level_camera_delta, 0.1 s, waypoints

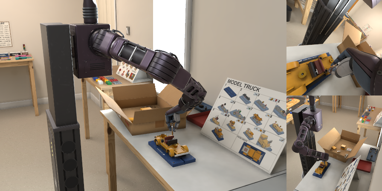R 120 480 1140, 0 100 0, -81 0 58, 0, tips 13 30 104, 14 48 106, 5 38 52, -9 35 47, -18 35 43. Base. Camera 575, 0 28 96, 100 1 0

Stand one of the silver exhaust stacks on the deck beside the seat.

R502508502500500500500t501510496i502490496m500500500r501499501l500500500 B500500500
